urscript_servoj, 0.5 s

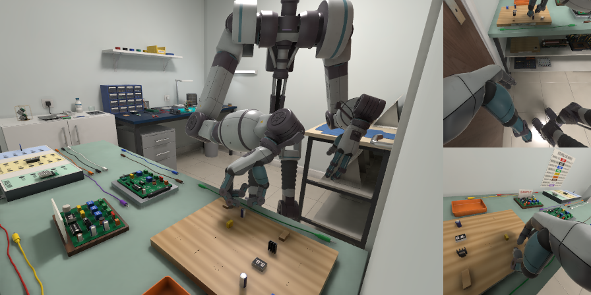R joints 27 20 -41 104 -16 -111 121, 612 -165 44, 34 2 -94, 11 -99 3, 6, tips 24 40 133, 26 77 135, 8 54 93. L joints -22 19 5 138 37 -91 10, 256 187 50, -40 -26 -88, -91 25 34, 119, tips 21 14 152, 30 -130 154, 6 -130 154. Torso joints 569. Base. Camera 1132 -182 376, -95 -8 -31, -9 100 2
servoj([0.4639, 0.3465, -0.7230, 1.8137, -0.2741, -1.9374, 2.1084]) # right
rq_move(243) # right
set_thumb([0.024, 0.040, 0.133]) # right
set_index([0.026, 0.077, 0.135]) # right
set_middle([0.008, 0.054, 0.093]) # right
servoj([-0.3776, 0.3257, 0.0801, 2.4165, 0.6544, -1.5914, 0.1695]) # left
rq_move(0) # left
set_thumb([0.021, 0.014, 0.152]) # left
set_index([0.030, -0.130, 0.154]) # left
set_middle([0.006, -0.130, 0.154]) # left
set_torso([0.569])
set_base([0.000, 0.000, 0.0000])

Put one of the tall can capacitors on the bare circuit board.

servoj([0.4618, 0.3391, -0.7220, 1.7769, -0.2770, -1.9053, 2.1158]) # right
rq_move(244) # right
set_index([0.026, 0.076, 0.135]) # right
set_middle([0.008, 0.055, 0.093]) # right
servoj([-0.3772, 0.3257, 0.0799, 2.4152, 0.6547, -1.5917, 0.1695]) # left
set_thumb([0.021, 0.013, 0.152]) # left
set_base([0.000, 0.000, -0.0004])
